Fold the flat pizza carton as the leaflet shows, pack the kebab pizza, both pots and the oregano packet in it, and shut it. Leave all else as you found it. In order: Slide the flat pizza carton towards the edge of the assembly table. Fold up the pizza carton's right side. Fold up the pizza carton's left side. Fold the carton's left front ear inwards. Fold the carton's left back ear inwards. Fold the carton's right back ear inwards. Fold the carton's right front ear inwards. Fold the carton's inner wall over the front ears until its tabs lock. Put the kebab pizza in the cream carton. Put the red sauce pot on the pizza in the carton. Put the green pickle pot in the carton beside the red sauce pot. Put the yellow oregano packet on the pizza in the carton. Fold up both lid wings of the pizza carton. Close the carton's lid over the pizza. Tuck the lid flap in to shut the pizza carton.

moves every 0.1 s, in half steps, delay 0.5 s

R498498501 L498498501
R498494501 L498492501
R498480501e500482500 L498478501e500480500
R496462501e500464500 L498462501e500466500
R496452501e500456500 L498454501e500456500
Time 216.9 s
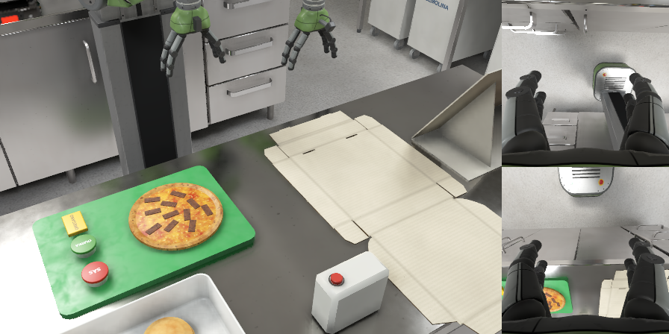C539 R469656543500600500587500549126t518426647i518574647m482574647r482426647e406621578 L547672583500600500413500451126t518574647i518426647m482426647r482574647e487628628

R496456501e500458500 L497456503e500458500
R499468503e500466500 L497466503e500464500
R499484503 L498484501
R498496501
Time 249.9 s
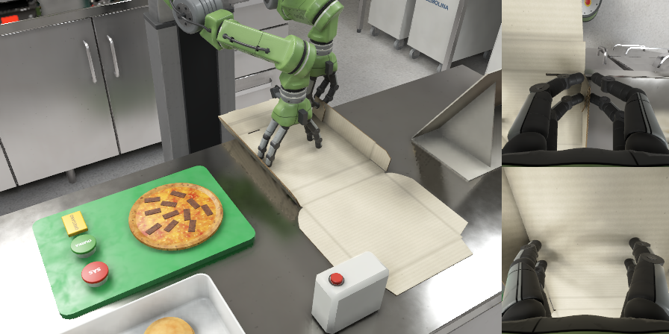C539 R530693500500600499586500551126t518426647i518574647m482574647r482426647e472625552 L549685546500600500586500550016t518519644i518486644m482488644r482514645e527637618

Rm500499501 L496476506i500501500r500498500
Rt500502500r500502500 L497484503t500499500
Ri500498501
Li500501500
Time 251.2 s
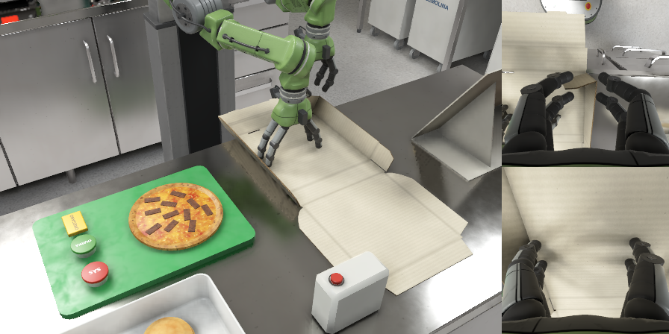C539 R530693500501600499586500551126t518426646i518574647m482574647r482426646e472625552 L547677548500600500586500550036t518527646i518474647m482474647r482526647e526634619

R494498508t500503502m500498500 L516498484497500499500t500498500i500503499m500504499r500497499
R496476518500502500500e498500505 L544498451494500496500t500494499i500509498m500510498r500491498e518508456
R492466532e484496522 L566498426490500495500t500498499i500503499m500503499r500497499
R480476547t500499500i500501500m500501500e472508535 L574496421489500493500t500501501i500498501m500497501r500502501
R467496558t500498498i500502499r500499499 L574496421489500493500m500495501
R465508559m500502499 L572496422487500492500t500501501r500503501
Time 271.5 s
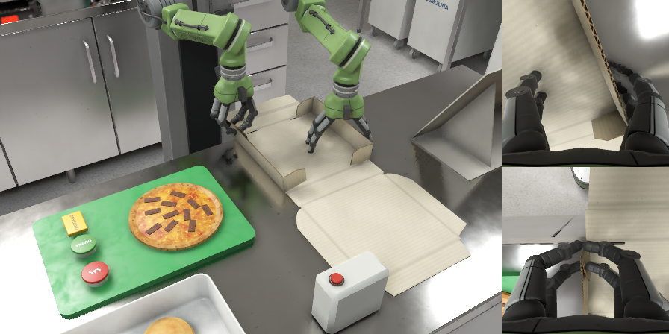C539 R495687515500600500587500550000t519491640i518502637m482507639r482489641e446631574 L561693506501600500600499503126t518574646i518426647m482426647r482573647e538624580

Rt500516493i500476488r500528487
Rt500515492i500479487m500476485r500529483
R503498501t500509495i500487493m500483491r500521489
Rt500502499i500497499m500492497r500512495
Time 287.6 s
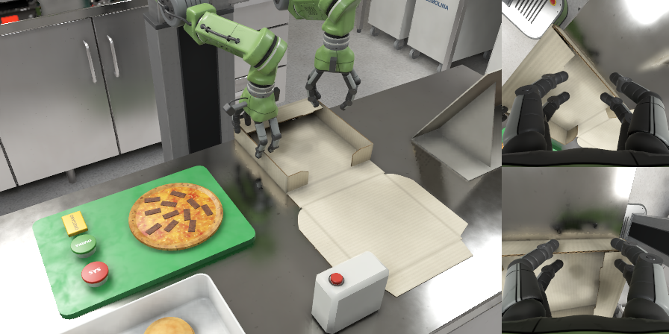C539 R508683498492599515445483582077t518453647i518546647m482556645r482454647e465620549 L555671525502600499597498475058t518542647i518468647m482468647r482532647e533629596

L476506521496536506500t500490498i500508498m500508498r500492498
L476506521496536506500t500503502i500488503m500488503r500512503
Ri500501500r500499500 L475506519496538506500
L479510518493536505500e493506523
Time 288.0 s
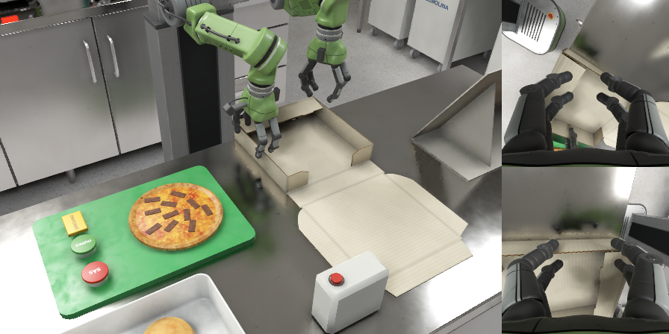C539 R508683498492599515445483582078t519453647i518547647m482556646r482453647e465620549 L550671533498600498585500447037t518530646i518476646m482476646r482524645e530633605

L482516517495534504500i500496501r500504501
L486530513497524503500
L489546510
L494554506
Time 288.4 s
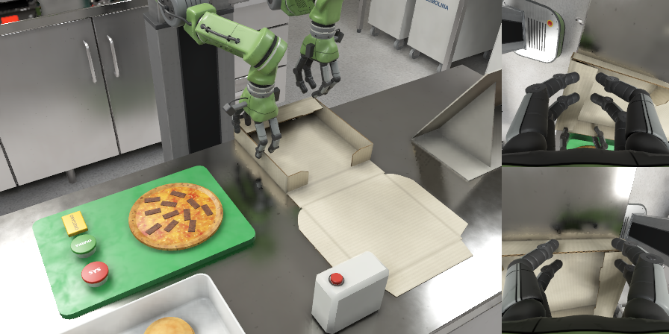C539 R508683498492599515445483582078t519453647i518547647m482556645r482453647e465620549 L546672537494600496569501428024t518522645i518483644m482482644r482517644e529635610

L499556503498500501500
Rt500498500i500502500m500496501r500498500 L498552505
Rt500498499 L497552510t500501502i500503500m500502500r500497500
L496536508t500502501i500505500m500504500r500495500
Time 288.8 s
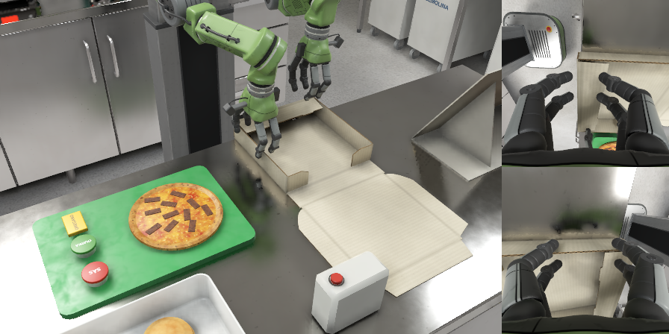C539 R508683498492599515445483582079t519453647i518548647m482556645r482452647e465619549 L542676540490599494551500414038t518527647i518473647m482473646r482527646e527637614

L498518507i500505500m500504500r500495500
L496508508t500499500i500502500m500501500r500499500
Lt500493498i500509497m500507498r500492498
L498506507503500501500m500508498
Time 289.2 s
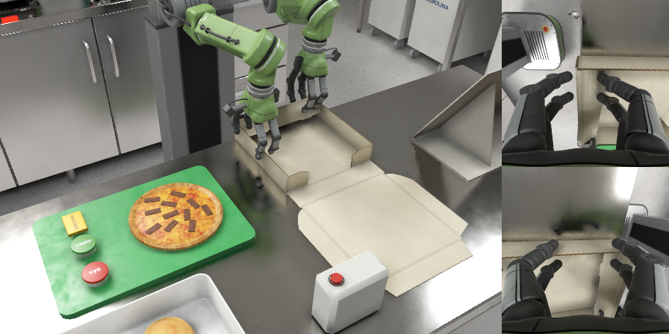C539 R507685499492599513445484582081t519452647i518549647m482549647r482451647e464621550 L541687541491599493550499413037t518526646i518473647m482473646r482527647e526641618

R499496503t500503501i500498500m500497500r500502500 L498506507
R494482506497502499500t500504500i500496500m500495500r500504500 L498504505t500494499r500492498
R491466511495504498500t500513500i500483499m500483499r500517499 L498504505t500493498i500508498m500507498r500491497
R488460515494504496500t500503500i500497500m500497500r500503500 Li500509498m500508498r500490497
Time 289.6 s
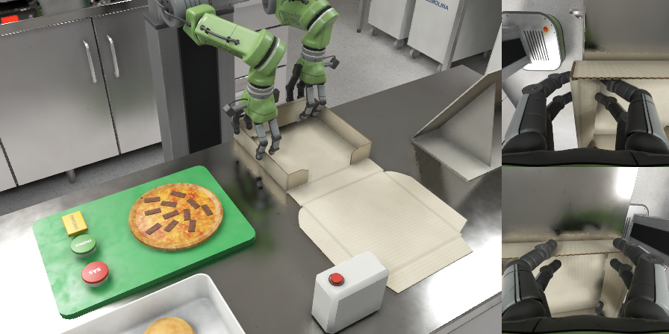C539 R507685499492599513445485582083t519450646i518549647m482549647r482451647e464621551 L541690541490599493550499413036t518527647i518475647m482476646r482525647e526642619

R490460514494506496500t500493500i500507500m500508500r500493500 L499502504t500493498i500510498m500509498r500489497
R498472520495518498500t500485500i500517500m500517500r500483500 Lt500493498i500510497m500509497r500489496
R509486525496530499500t500483500i500518500m500519500r500482500 Lt500493498i500510497m500509497r500488496
R516492528496536499500t500484500i500518500m500518500r500482500 L509500501500498500500i500510497m500510497r500488496
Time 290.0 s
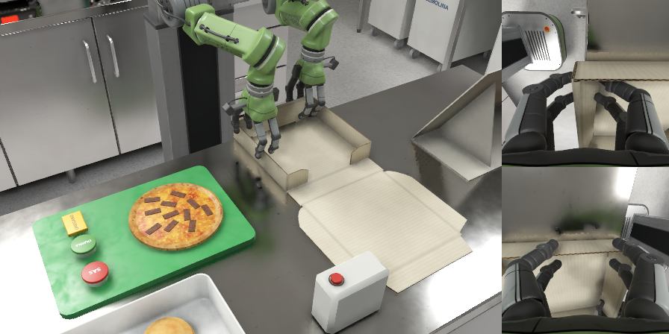C539 R507683499492599512446485583079t519453647i518548647m482547647r482452647e463621552 L540691542490599494549500413030t518524646i518478645m482479645r482522646e526642619

R516492528496536499500t500487500i500514500m500514500r500486500 L515500501t500494498i500510497m500510497r500488496
R515492531496536499500i500508499r500492499 L518500502500496500500t500493497i500511496m500511496r500487495
R515492531496536499500 L518500504t500492497i500512496m500513495r500486494
R515492531496536499500t500499500 L518500504499496498500t500491497i500513496m500514495r500485494
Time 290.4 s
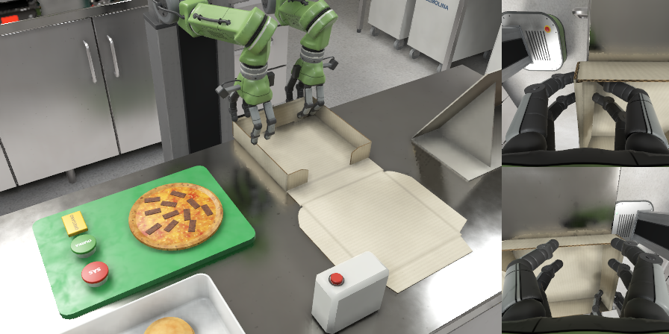C539 R506676503496600508454491588089t519447647i518552647m482552647r482448647e459621557 L540691542489599494549500413021t518520645i518482644m482483644r482518645e526642619

R514494529496536499500 L518500502t500490497i500513495m500515494r500485494
R514496529496534499500 L518500502500496500500t500489496i500514494m500516493r500484493
R514496529496536499500 L516500503t500488496i500515494m500518493r500483493
R514496529497536499500 L510500503t501487495i500516493m500519492r500482492
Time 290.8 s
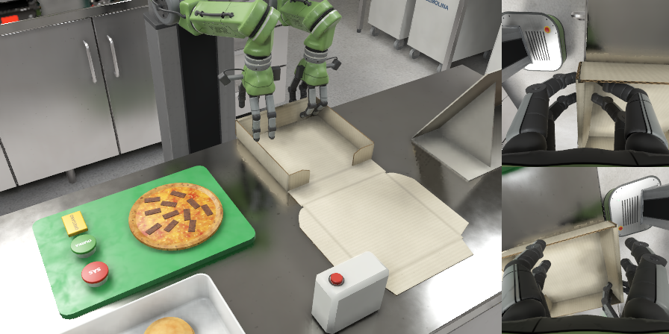C539 R509674508498600505476494597120t519432647i518568647m482568647r482432647e458623561 L543691542489599494551500414019t518519645i518484644m482483644r482517645e527642619

R512498528497536499500 L503500501i500517492m500520491r500481491
R509500526498536501500 Lt500486494i500519492m500521491r500479490
R509500525500536500500
R510502522502536499500 Lt500484493i500521491m500523489r500477489
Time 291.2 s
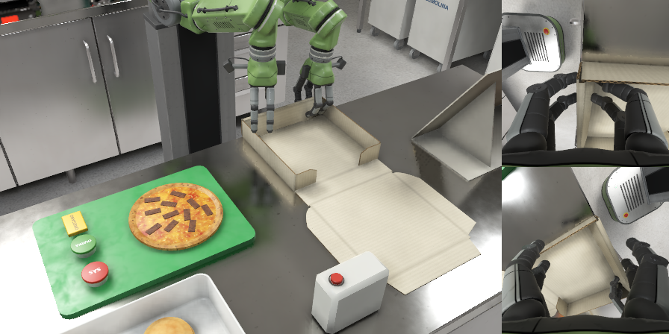C539 R513673514500600501505499600122t519431647i518569646m482569647r482431646e458626565 L547691543490599494553500415018t518519645i518485644m482484644r482516644e528641618

R510504522500536500500 Li500522490m500524489r500476488
R510502522500536500500 Lt500483492i500523489m500525488r500475487
R508502523500536500500 Lt500482492i500524488m500526487r500474486
R509502525499536498500
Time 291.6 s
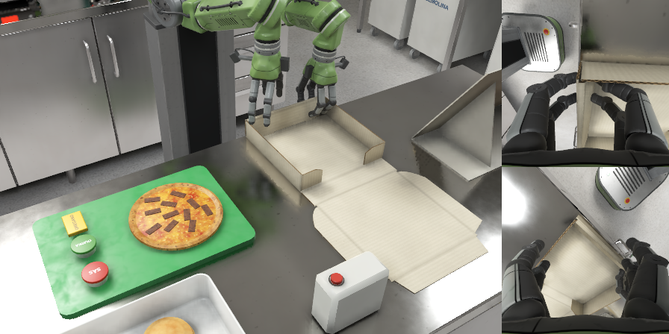C539 R516673520500600500532500595122t519431647i518569646m482569647r482431646e457628568 L548691543490599494553500415017t518518644i518485644m482484644r482516644e528641618

R509504525500534500500 Lt500481491i500526487m500528485r500472485
R508504523502534499500
R508504523502536499500 Lt501482491i500525487m500527485r500472485
R508504523500536500500 Li500523487r500473484
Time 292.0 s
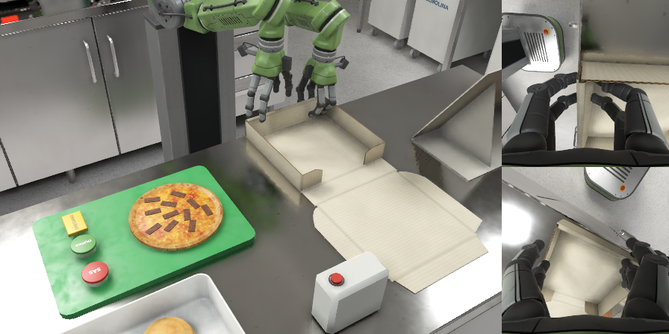C539 R518673524500600500556500583122t519431647i518569646m482569647r482431646e458630569 L548691543490599494553500415016t518518644i518485644m482484644r482515644e528641618

R508504523500534500500 Lt500485492m500523487r500473484
R503502516500522500500 Lt500484492i500522488m500524486
Lt500483491i500523487m500525485r500472483
Lr500472482
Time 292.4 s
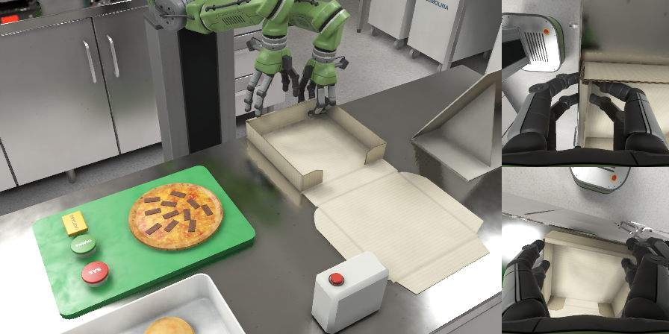C539 R520674529500600500576500566122t519431647i518569646m482569647r482431646e458632571 L548691543490599494553500415004t518512642i518492642m482491641r482511642e528641618

hold
R498500501
R500512500
R501524497499498498500
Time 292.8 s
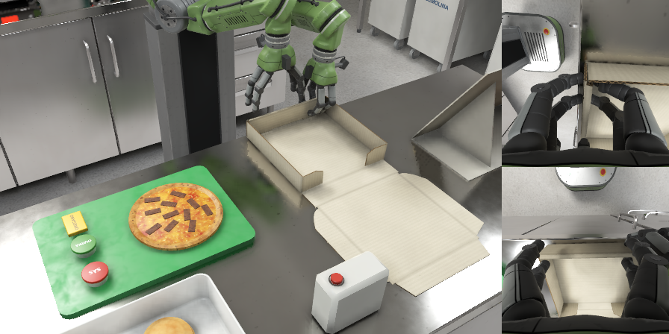C539 R521675532500600500587500549122t519431647i518569646m482569647r482431646e458633571 L548691543490599494553500415003t518511642i518492641m482491641r482510642e528641618

R501526497
R500522500
R499520503500500500500 L499500503
R497522503 L498500501
R494530502 L498502501
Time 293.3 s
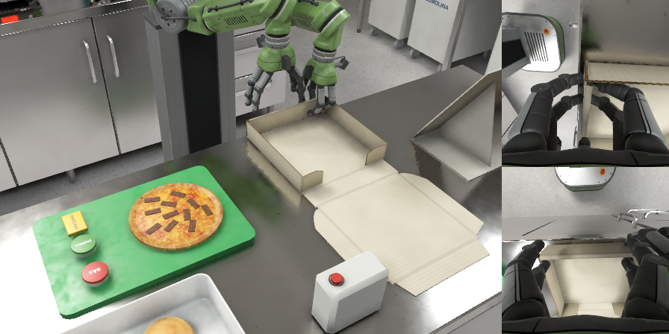C539 R521677532500600500587500549122t519431647i518569646m482569647r482431646e458634571 L548691543490599494553500415003t518511642i518492641m482491641r482510642e528641618

R494536502r500502501 L500502500
R494536502
R492536501m500501500r500504502 L499502498
Rr500504503 Lt500482490i500521488m500524486r500470481
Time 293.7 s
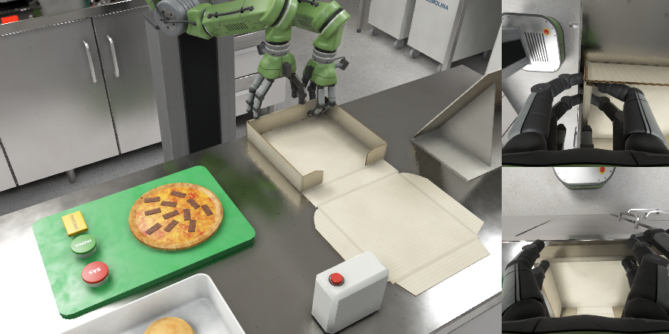C539 R522680532501600500587499550122t519431647i518569646m482569647r482430646e457635572 L548692543490599494553500415003t518511642i518492641m482491641r482510642e528641618

Rr500505503 Lt500486493i500517492m500519491r500477487
L499500498t500495498i500506498m500507498r500492497
Rr500506503 L499498498t500501500i500500501m500500501r500501500
Rm500502501 L499496498i500499500m500499500
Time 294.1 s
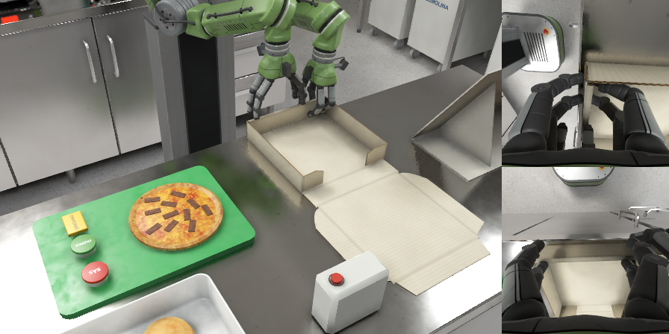C539 R522681532503600497587499550122t519431647i518569646m482568647r482428645e457636572 L548692543490599494553500415003t518512642i518493641m482492641r482511642e528641618

Rr500506503 L501496497t500501499i500498500m500498500r500500499
Rr500507503 L501496497t500501499i500498499m500498499r500500499
Rm500502500 L501496497t500506500i500492501m500492501r500506500
Rr500507502 L501496497t500516502i500482503m500483503r500516502
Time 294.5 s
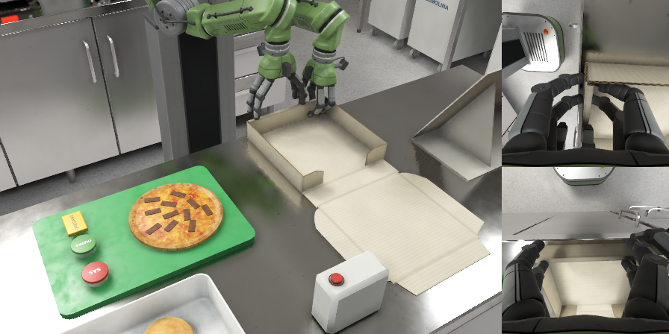C539 R522681532503600497587499550122t519431647i518569646m482568646r482429646e457636572 L548692543490599494553500415004t518513643i518492641m482491641r482511643e528641618

L501496497t500517503i500481504m500482504r500519502
Rr500507502 Lt500510502i500485503m500486503r500512502
L502500495t500503501m500492502
Rr500508503 Lt500500501i500496501r500501501
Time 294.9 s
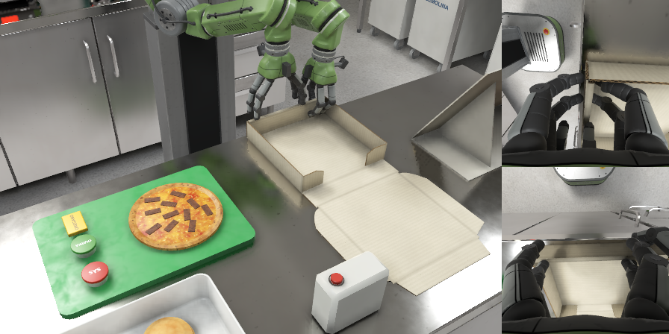C539 R522681532502600497587500550122t519431647i518569646m482569647r482430647e457636572 L548691543490599494553500415010t518516643i518490641m482489641r482515643e528641618

hold
Lm500499500
Li500499500m500499500
L502502495
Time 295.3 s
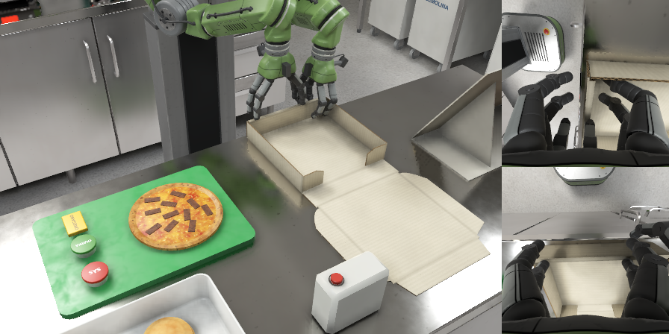C539 R522681532502600497587500550122t519431647i518569646m482569647r482430646e457636572 L547690544490599494553500415046t518533646i518470646m482470646r482532646e528641618

Rr500509503 L504502494
L504502494
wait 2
R494532502m500500499 L503498497t500501500i500499500m500499500
R494518502r500509503 L503478497t500502500i500498500m500498500r500502500
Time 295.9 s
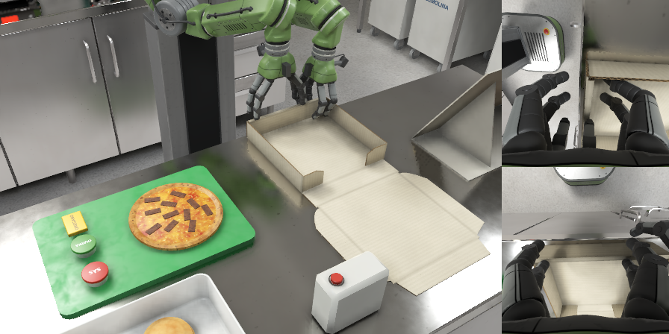C539 R522681532502600497587500550122t519431647i518569646m482569647r482430646e457636572 L548690543490599494553500415049t518533647i518467646m482467646r482533646e528641618

R494502502r500510503 L502456495500502500500m500498500
R494486502m500499501 L501444496500504500500
R491472499504502499500t500502500i500497500m500494501r500507501 L499440498500504500500t500501500
R471464476504508494500t500508500i500491500m500489501r500505499 L497440503
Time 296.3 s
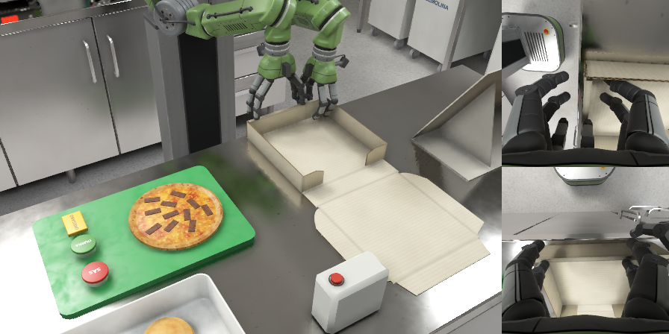C539 R522681532502600497587500550122t519431647i518569646m482570646r482430646e457636572 L548690543490599494553500415049t518533647i518467646m482467646r482533646e528641617

R446464449505514490500t500511500i500488500m500487501r500507498 L498442505500502500500
R435466434504518488500t500510500i500488500m500488500r500508499 L497464503
R433468430503520490500t500507500i500488500m500488500r500509499 L496486495t500497500i500503500m500503500r500497500
R437470429503520490500t500505500i500488500m500489500r500511500 L489494474505486502500t500495500i500505500m500505500r500495500
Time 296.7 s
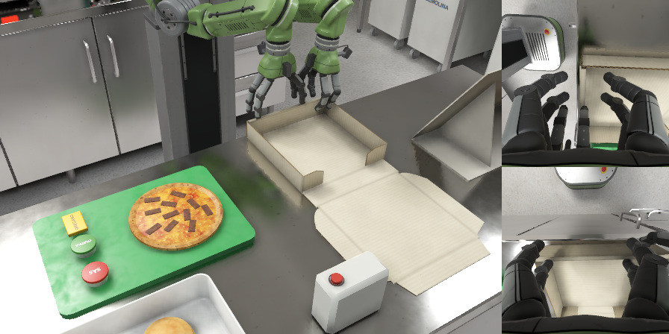C539 R522679531500600499587500550122t519431647i518569646m482570646r482438649e458635572 L549681542490599494552500414053t518534647i518466646m482466646r482534646e529639616

R437470429503518490500t500506500i500488500m500488500r500511500e491498486 L481488452508470506500t500499500i500501500m500501500r500499500e508468457
R437468429503518490500t500507500i500488500m500488500r500512500 L477482440508462506500t500491498i500513497m500513497r500487497
R436468431505520490500t500508500i500488500m500488500r500512500 L475482441506462506500t500498500i500502500m500502500r500498500
R434470432504520488500t500509500i500488500m500488500r500512500 L473482441506462506500t500492498i500510498m500510498r500490498
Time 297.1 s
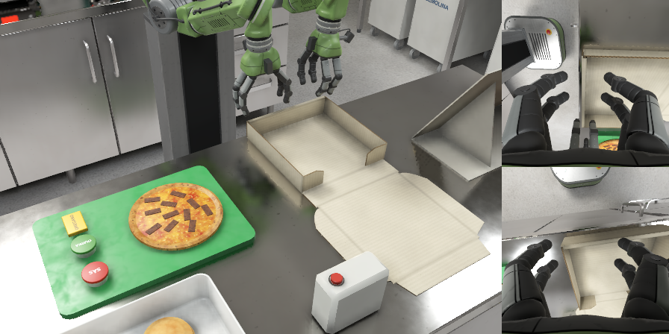C539 R511672521508600502591492540096t519443647i518555647m482555647r482446647e453634570 L548672542490599493551500414053t518535647i518466646m482466646r482534646e529635614

R435468434502518489500t500509500i500495500m500495500r500505500 L474480443506462506500t500502501i500496502m500496502r500504502
R437468433501518491500t500509500i500495500m500495500r500505500 L474480443506462506500i500496501m500496501r500504501
R442470437503518490500t500512500 L476482443506462506500t500504501
R463480460502512495500t500507498i500487497m500487497r500513497 L476482443506462506500
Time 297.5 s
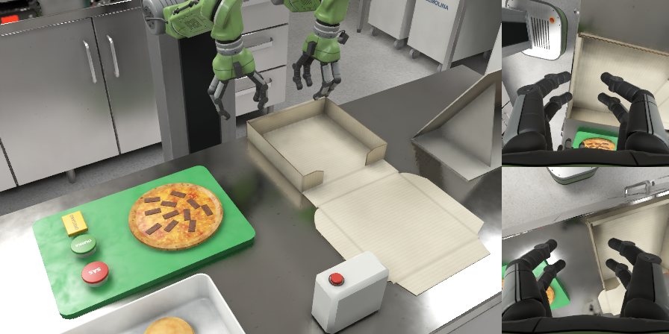C539 R497664503517599503595483525070t519453647i518538647m482538647r482462647e449631563 L544669530487599497570507429036t518527646i518475645m482475645r482526645e531628604

R485492486t500502500i500498500m500498500r500501500 L476482443506462506500
Rt500503500i500498500m500498500r500502500 L476480443506462506500
R502500506498500501500t500502500i500505501m500505501r500495501 L478480444506462506500
Rt500502500 L478480444506462506500
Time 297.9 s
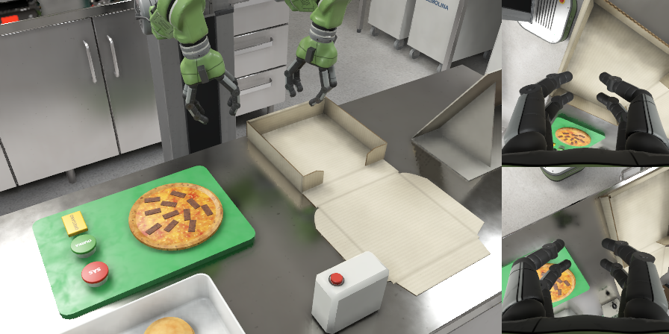C539 R485659491524597503596475513053t519463647i518532647m482532647r482469647e447629557 L539665519483599498585513448040t518528647i518472646m482472646r482528647e532623595

L476480443506462506500
Rr500499500 L476480443506462506500
R499498503 L478482448506464504500
L485488469503478503500
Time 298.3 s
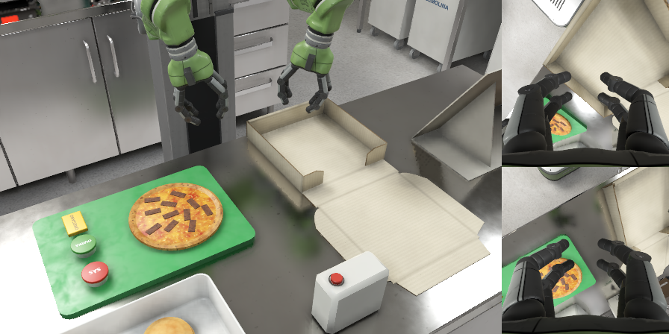C539 R482657487526597503596474509041t519470647i518527646m482526646r482473646e446627553 L534662506479598499595520475042t518529646i518471646m482471646r482529647e532615583

L495494491
hold
L502498506
hold
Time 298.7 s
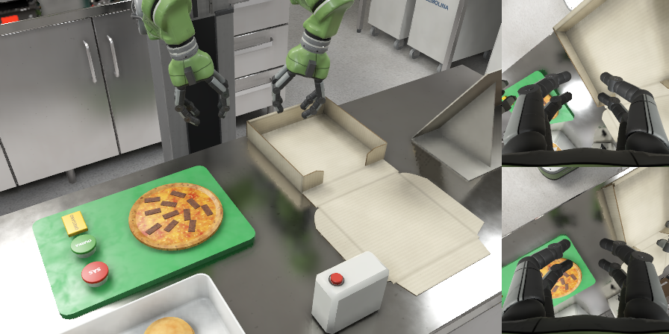C539 R482657487526597502596474510043t519471647i518530646m482529646r482471647e446627554 L529658494475597499597525503042t518529646i518471646m482471646r482529647e532606572

hold
L499500504
R501498504 L498498507
L499496509
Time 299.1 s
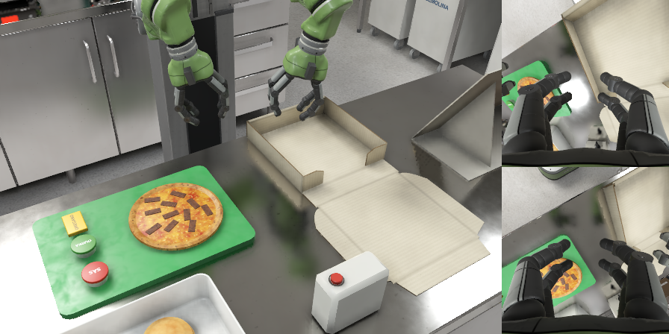C539 R482657487526597502596474510043t519471647i518530646m482529646r482471647e445627554 L527657491475597498596525510042t518529646i518471646m482471646r482529647e532602568

L500496506
R501498504
hold
hold
R501506502e501508497 L501506504e502508499
